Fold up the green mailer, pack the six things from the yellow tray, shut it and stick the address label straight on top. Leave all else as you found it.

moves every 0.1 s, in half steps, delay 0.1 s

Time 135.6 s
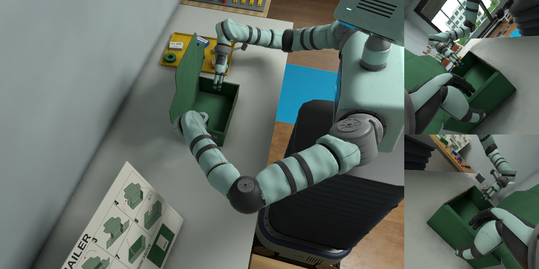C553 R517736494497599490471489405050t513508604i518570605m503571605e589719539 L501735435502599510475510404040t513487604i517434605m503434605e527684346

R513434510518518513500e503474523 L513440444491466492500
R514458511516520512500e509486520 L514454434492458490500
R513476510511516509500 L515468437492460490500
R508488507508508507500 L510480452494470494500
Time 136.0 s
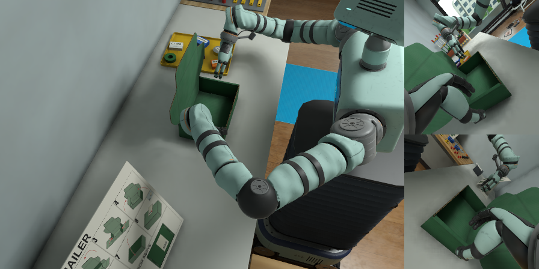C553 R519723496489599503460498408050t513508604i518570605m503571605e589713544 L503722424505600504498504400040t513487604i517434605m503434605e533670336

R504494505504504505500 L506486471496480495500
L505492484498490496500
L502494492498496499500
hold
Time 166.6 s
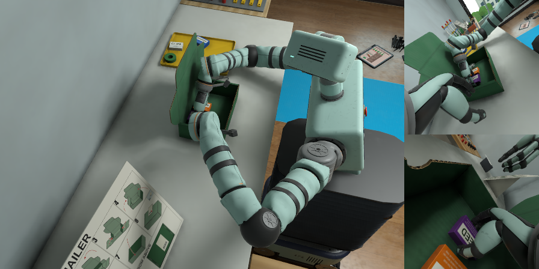C553 R496750459485599505471500404043t513511604i517566605m503566605e552734530 L504719416509600501515500401040t513487604i517434605m503434605e534687327

R502498501
Re500510493
hold
hold
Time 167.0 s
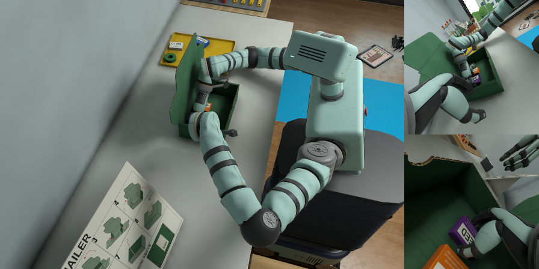C553 R496750459485599504471500404043t513511604i517566605m503566605e552735529 L504719416509600501515500401040t513487604i517434605m503434605e534687327

Rt500517497i500489498m501493498
Rt500507499i500495499m500497499
Rt500499500i500501500m500501500
hold
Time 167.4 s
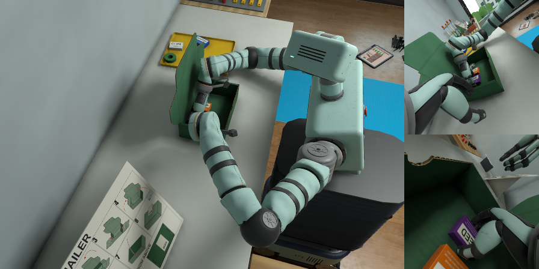C553 R496750459485599505471500404044t513510604i518566605m503566605e552735529 L504719416509600501515500401040t513487604i517434605m503434605e534687327

Rt500499500i500502500m500502500
Rt500499500i500502500m500503500
Rt500496500i500505500m500505500
Rt500495500i500506500m500505500
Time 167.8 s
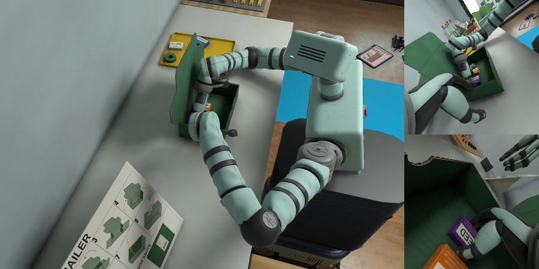C553 R496750459485599505471500404048t513508604i518569605m503569605e552735529 L504719416509600501515500401040t513487604i517434605m503434605e534687327

Rt500497500i500504500
hold
hold
R503484502
R503470502
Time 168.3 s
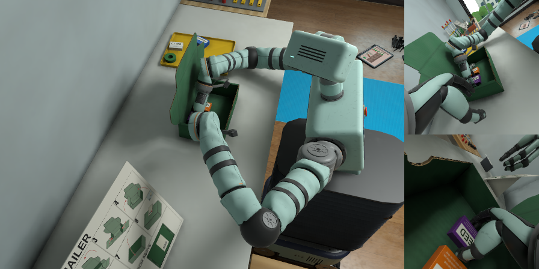C553 R496750459485599505471500404056t513505604i518573605m503573605e552735529 L504719416509600501515500401040t513487604i517434605m503434605e534687327

R502452501
R502438501
R503428502
R503424502
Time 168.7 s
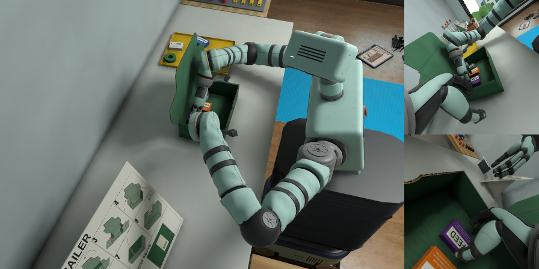C553 R496741459485599505471500404056t513505604i518573605m503573605e550728530 L504719416509600501515500401040t513487604i517434605m503434605e534687327

R502434501
R502450501
R503470499
hold
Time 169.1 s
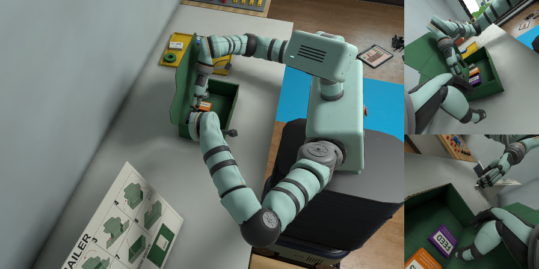C553 R496727459485599505471500404056t513505604i518573605m503573605e547718529 L504719416509600501515500401040t513487604i517434605m503434605e534687327

hold
R503498502
hold
hold
R503498502
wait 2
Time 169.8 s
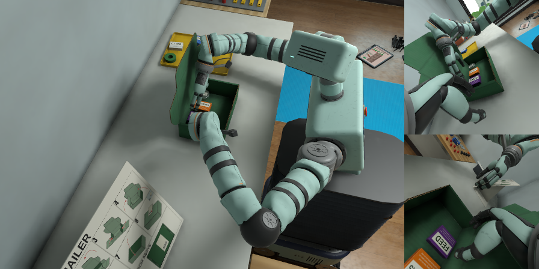C553 R496726459485599505471500404056t513505604i518573605m503573605e547717530 L504719416509600501515500401040t513487604i517434605m503434605e534687327

R513496524500502500500
R525496551499504502500
R538496572499506502500e539514556
R545496588500508500500e549512565
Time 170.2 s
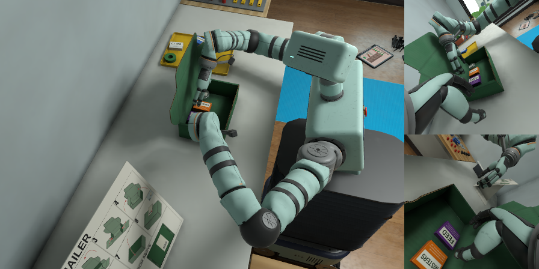C553 R500726466484599504469499405056t513505604i518573605m503574605e550718535 L504719416509600501515500401040t513487604i517434605m503434605e534687327

R548496595501508498500e561506570
R547496596501508498500e569502568
R549496597501510498500e574502563
R549498597501510498500
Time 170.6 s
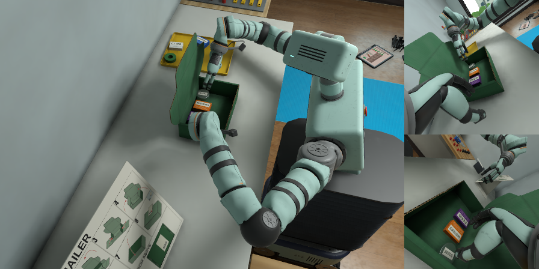C553 R509726487484599506463499407056t513505604i518573605m503574605e564719550 L504719416509600502515500401040t513487604i517434605m503434605e534687327

R544498597501508498500
R540498599499508497500
R529498602501508498500
R516500605501510498500e560500525
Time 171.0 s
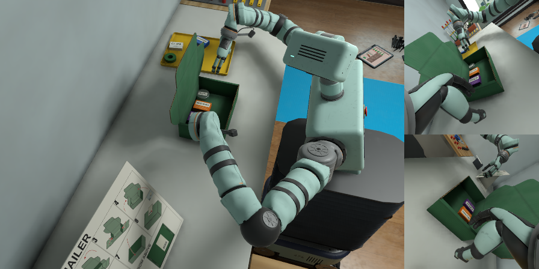C553 R518726509485599506457499410056t513505604i518573605m503574605e582719562 L504719416509600501515500401040t513487604i517434605m503434605e534687327

R501502606501510498500e543504514
R488504605501508498500e524502507
R474506604503508499500
R465508600502508501500
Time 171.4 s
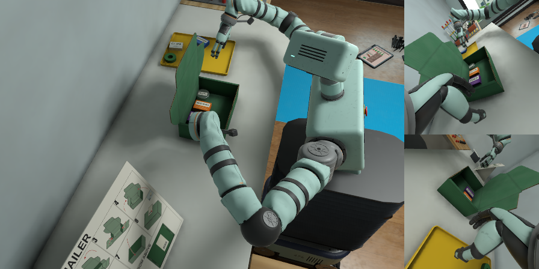C553 R516727535486599507450499413056t513505604i518573605m503574605e593719567 L504719416509600501515500401040t513487604i517434605m503434605e534687327

R461506598502510501500
R460506597503510499500
R460506597503508499500
R460506597502508501500
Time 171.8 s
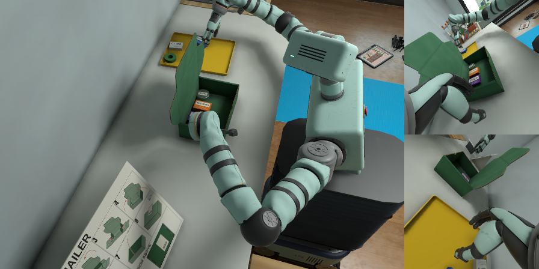C553 R507729556487599508445499416056t513505604i518573605m503574605e587718565 L504719416509600501515500401040t513487604i517434605m503434605e534687327

R463512592502508501500
R467518581503508502500
R479528550
R493534519
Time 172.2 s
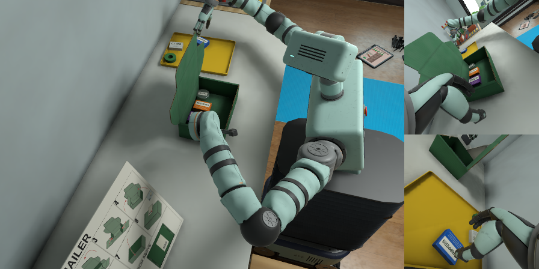C553 R500733572487599508442499419056t513505604i518573605m503574605e579716561 L504719416509600501515500401040t513487604i517434605m503434605e534687327

R500522504
R503506499502502501500
hold
hold
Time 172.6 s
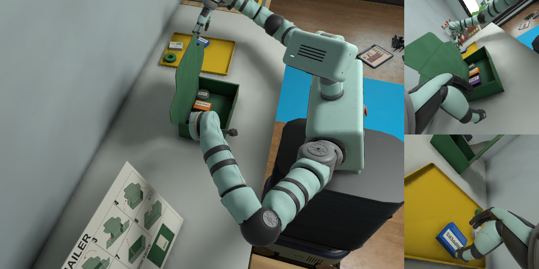C553 R499738574487599509441500419056t513505604i518573605m503574605e578718561 L504719416509600501515500401040t513487604i517434605m503434605e534687327

hold
hold
R502496497
R500496496
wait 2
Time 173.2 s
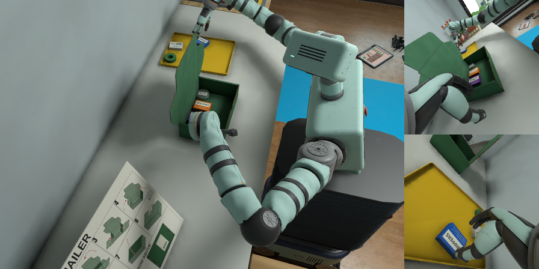C553 R499737573487599509441500419056t513505604i518573605m503574605e578718561 L504719416509600501515500401040t513487604i517434605m503434605e534687327

hold
R502514497t500498500i500502500m500502500
R500534496
R500538496
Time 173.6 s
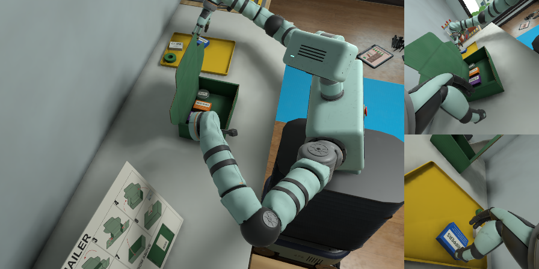C553 R499740573487599509441500419057t513504604i518574605m503574605e579719561 L504719416509600501515500401040t513487604i517434605m503434605e534687327

R502532497500502500500
R503524499
R503520499500500500500
R503516499
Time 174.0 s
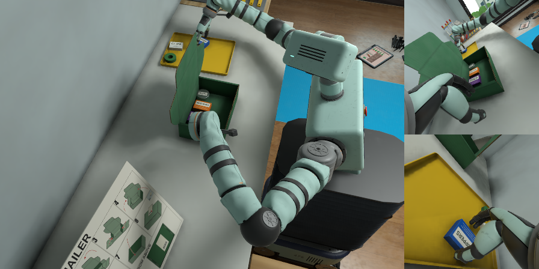C553 R499748573487599509440500420059t513503604i518575605m503575605e580723560 L504719416509600501515500401040t513487604i517434605m503434605e534687327

R504512498
R502506497
hold
hold
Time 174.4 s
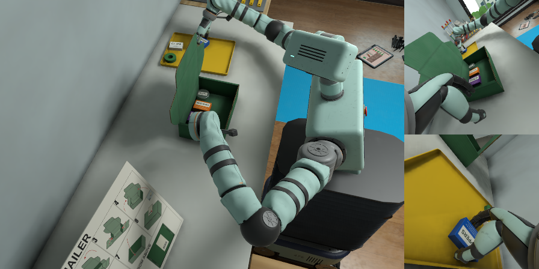C553 R499750573487599509440500420059t513503604i518575605m503575605e580725560 L504719416509600501515500401040t513487604i517434605m503434605e534687327

R503496499
Rt500503500i500497500m500497500
Rt500505500i500495500m500495500
Rt500505500i500495500
Rt500505500i500495500m500495500
Rt500505500i500495500m500495500
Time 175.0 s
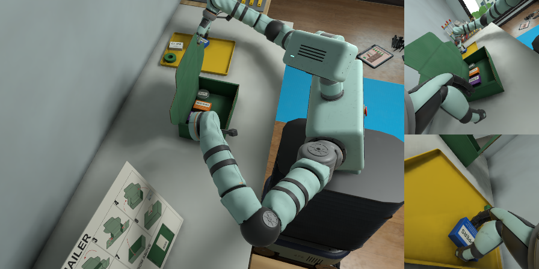C553 R499750573487599509440500420051t513507604i518571605m503571605e580725560 L504719416509600501515500401040t513487604i517434605m503434605e534687327

Ri500495500m500495500
Rt500504500i500495500m500495500
Rt500499500i500495500m500495500
Rt500504500i500498500m500499500
Rt501513499i500494499m500498499
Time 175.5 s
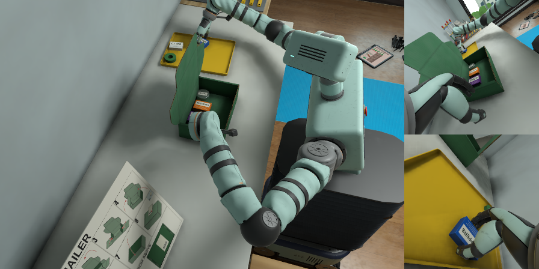C553 R499750573487599509440500420043t513510605i518566605m503566606e580725560 L504719416509600501515500401040t513487604i517434605m503434605e534687327

Rt501521497i500491499m500496499
Rt501521496i500490498m501494498
Rt501520496i500487498m501492498
hold
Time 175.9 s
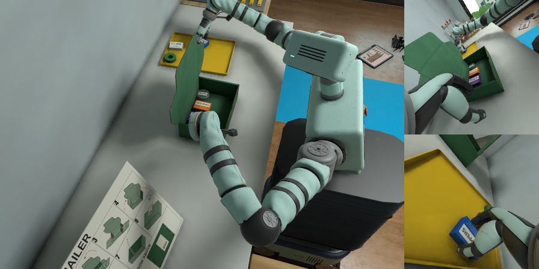C553 R499750573487599509440500420041t513512604i518565605m503566605e580725560 L504719416509600501515500401040t513487604i517434605m503434605e534687327

hold
hold
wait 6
R503496499
R503488499
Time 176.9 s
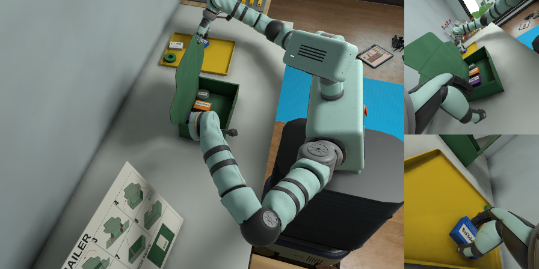C553 R499750573487599509440500420040t513513604i518565605m504566605e580725560 L504719416509600501515500401040t513487604i517434605m503434605e534687327

R501476498
R502458497
R504444498
R503440499
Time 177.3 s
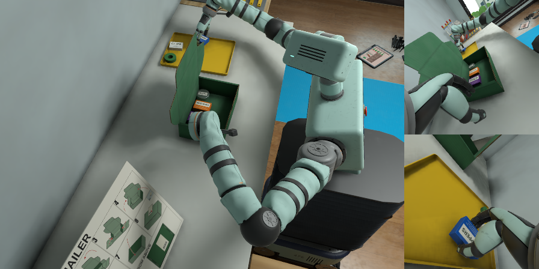C553 R499744573487599509440500420040t513512604i518565605m504566605e579722560 L504719416509600501515500401040t513487604i517434605m503434605e534687327

R503442499
R502454497
R502470497
R503484499
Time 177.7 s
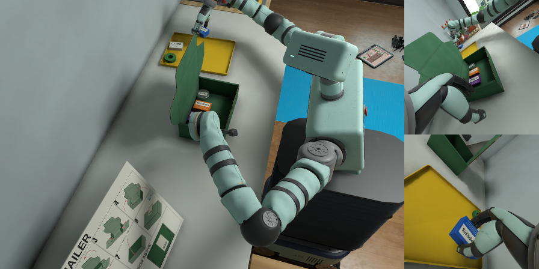C553 R499734573487599509440500420040t513512604i518565605m504566605e578716560 L504719416509600501515500401040t513487604i517434605m503434605e534687327

hold
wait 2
Rt502520496
Re501484503
Re509470508
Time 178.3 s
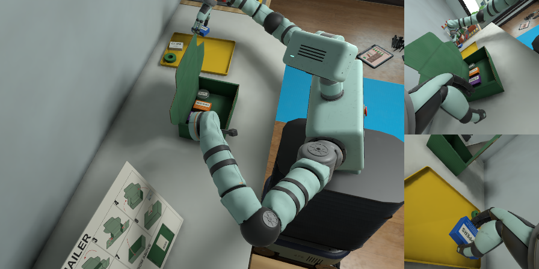C553 R499733573487599509440500420040t513513604i518565605m504566605e577715560 L504719416509600501515500401040t513487604i517434605m503434605e534687327

R504496498500500500500e508468507
Re504470505
Re503472502
hold
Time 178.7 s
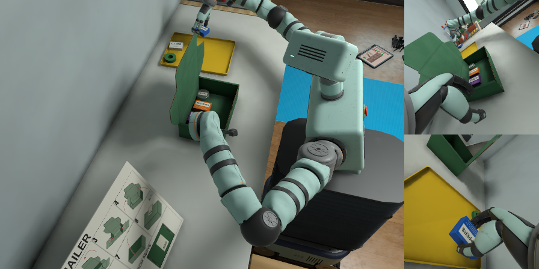C553 R499733573487599510440500420040t513513604i518565605m504566605e581708562 L504719416509600501515500401040t513487604i517434605m503434605e534687327

hold
hold
hold
R513494475500498500500
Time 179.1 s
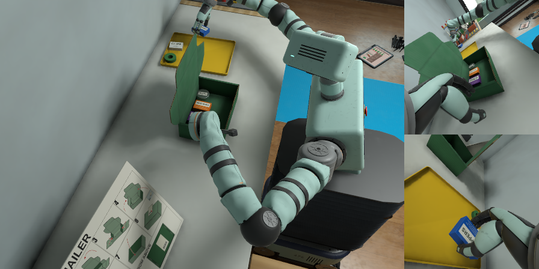C553 R499733573487599509440500420040t513513604i518565605m504566605e582706563 L504719416509600501515500401040t513487604i517434605m503434605e534687327

R524490449500496500500
R534486429500494500500
R542484411500492500500e546488516
R546484401498492499500e548484513
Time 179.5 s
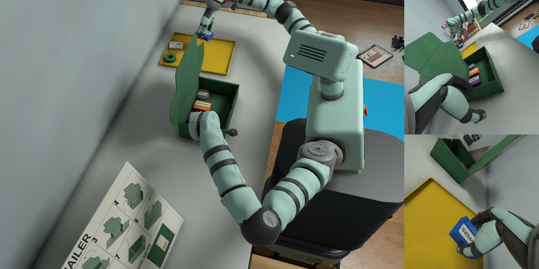C553 R504731561487599510443501418040t513513604i518565605m504566605e589706566 L504719416509600501515500401040t513487604i517434605m503434605e534687327

R547484400497492501500
R546484401497490501500
R544486400498490499500
R541484398498490499500
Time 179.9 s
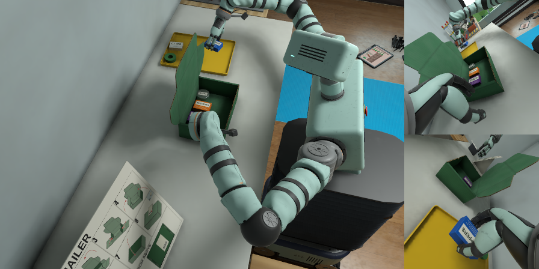C553 R515728537486599509449501414040t513513604i518565605m504566605e600701568 L504719416509600501515500401040t513487604i517434605m503434605e534687327

R537486396498490499500
R531488395498490499500
R522490394497488498500
R513492393498486499500
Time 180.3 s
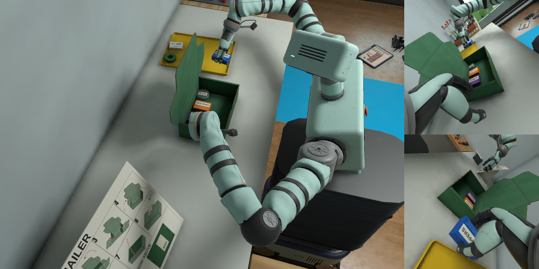C553 R521726514486599508456501410040t513513604i518565605m504566605e596701568 L504719416509600501515500401040t513487604i517434605m503434605e534687327

R505494391497486501500
R496496390497486501500
R493498393499484502500
R493510404499486502500
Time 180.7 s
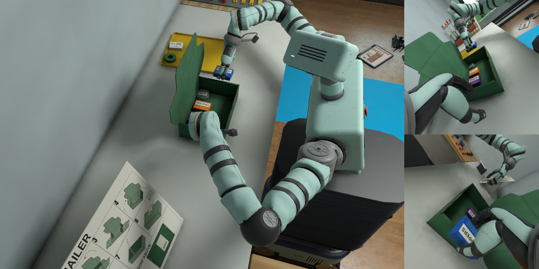C553 R521726493485599506464501407040t513513604i518565605m504566605e585703564 L504719416509600501515500401040t513487604i517434605m503434605e534687327

R494526421497490501500
R497550454497494501500
R501568487
R503570499
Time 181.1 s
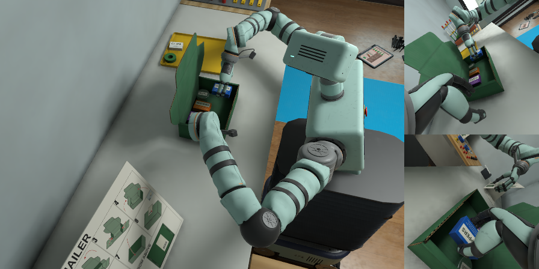C553 R519735480485599505471500404040t513513604i518565605m504566605e572708557 L504719416509600501515500401040t513487604i517434605m503434605e534687327

R502562501
R503550499
R503536499
R503518499
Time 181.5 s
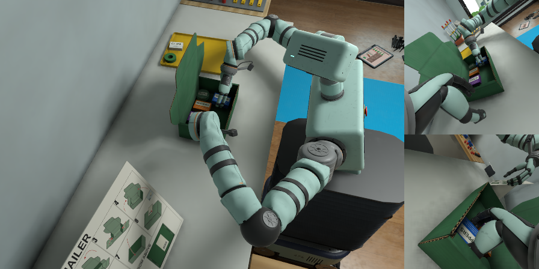C553 R519749480485599504471499404040t513512604i518565605m504565605e574718558 L504719416509600501515500401040t513487604i517434605m503434605e534687327

hold
R502504501501500498500
hold
hold
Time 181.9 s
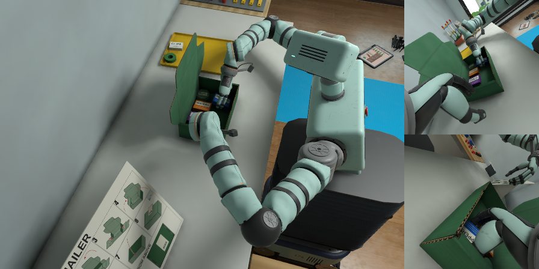C553 R520749479484599505471500404040t513512604i518565605m504565605e574718558 L504719416509600501515500401040t513487604i517434605m503434605e534687327

Rt502515498i500490499m500495500
Rt501505500i500497500m500498500
Rt500499500i500501500m500501500
Rt500499500i500501500m500501500
Rt500498500i500502500m500502500
R502498501t500498500i500502500m500502500
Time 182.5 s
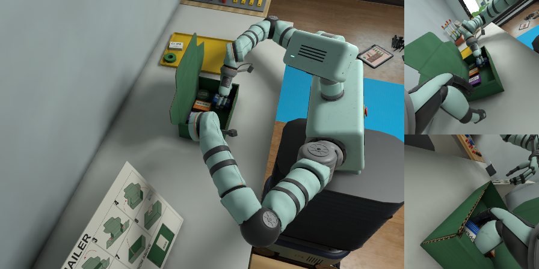C553 R519750480485599505471500404044t513510605i518567606m504567605e574718558 L504719416509600501515500401040t513487604i517434605m503434605e534687327

Rt500495500i500506500m500506500
hold
Rt500497500
hold
